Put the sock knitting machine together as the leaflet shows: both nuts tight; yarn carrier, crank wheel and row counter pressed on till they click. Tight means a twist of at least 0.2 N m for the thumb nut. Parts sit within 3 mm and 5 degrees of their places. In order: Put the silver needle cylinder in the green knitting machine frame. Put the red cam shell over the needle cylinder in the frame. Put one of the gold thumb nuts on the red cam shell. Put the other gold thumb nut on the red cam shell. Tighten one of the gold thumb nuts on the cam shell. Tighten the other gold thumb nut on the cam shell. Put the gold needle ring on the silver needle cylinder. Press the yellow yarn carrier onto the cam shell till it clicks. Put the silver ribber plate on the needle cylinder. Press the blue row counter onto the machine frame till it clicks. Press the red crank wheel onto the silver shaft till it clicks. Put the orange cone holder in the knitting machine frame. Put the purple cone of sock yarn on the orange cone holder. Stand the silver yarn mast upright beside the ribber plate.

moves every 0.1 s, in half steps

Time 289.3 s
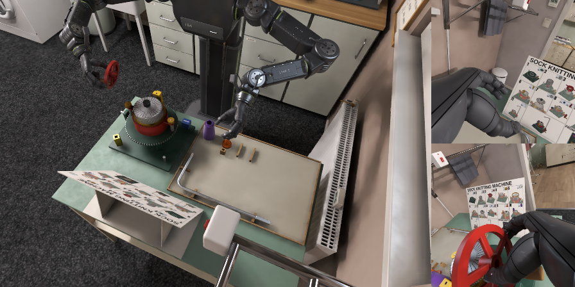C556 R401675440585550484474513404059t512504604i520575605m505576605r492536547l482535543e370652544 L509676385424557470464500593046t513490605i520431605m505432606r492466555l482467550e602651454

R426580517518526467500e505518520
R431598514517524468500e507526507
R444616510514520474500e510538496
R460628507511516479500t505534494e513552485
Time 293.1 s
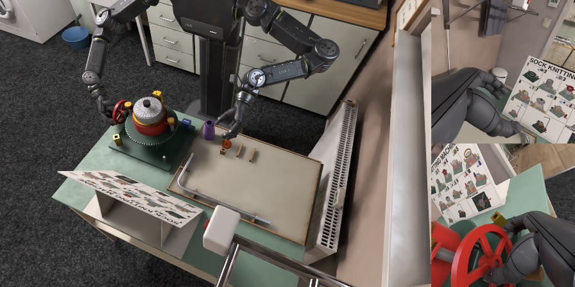C556 R399725437591530472463530412059t512504604i520575605m505576605r492536547l482535543e380678538 L509676385424557470463500593046t513490605i520431605m505432606r492466555l482467550e602651454

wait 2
R506496500
R511496498
R517498495
R521498494
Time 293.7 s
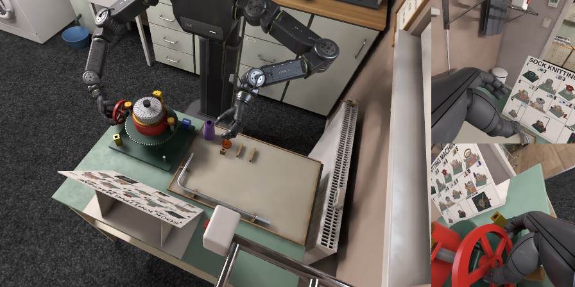C556 R399725437591530472463530412059t512504604i520575605m504576605r492536547l482535543e380678538 L508676385424557470464500593046t513490605i520431605m505432606r492466555l482467550e602651454

R523498492
R524498494
R526498493
R527498491t503536494m501483498
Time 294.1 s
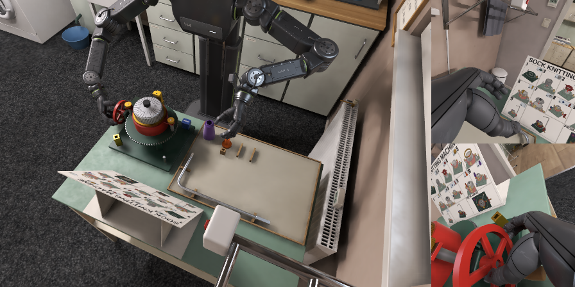C556 R400725436591530472463530412059t511504604i519575605m504576605r492536547l482535543e380678538 L508676386424557470464500593046t513490605i520431605m505432606r492466555l482467550e602651454

R527498491
R527498491
hold
R529500493
hold
